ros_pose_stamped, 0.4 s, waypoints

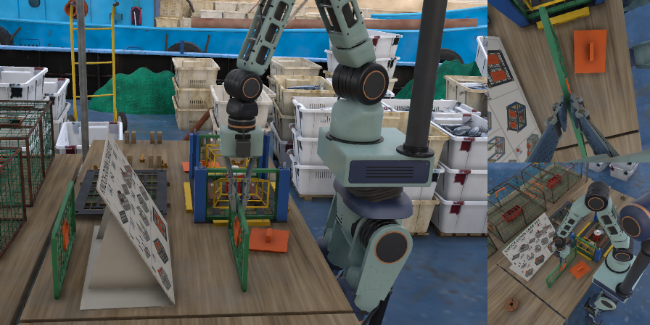R 345 144 148, 0 0 -100, -100 0 0, 9. Base. Camera 519 1486 681, -13 -94 -31, -99 12 4
pose: {position: {x: 0.3447, y: 0.1439, z: 0.1477}, orientation: {x: 0.707, y: -0.707, z: -0.002, w: 0.001}}
gripper: {position: 0.0087}
base: {forward: 0.0000, left: 0.0000, turn_left: 0.000}

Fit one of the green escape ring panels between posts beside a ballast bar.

pose: {position: {x: 0.4517, y: 0.1044, z: 0.2493}, orientation: {x: 0.732, y: -0.681, z: 0.001, w: -0.001}}
gripper: {position: 0.0000}
base: {forward: -0.0001, left: -0.0002, turn_left: 0.000}
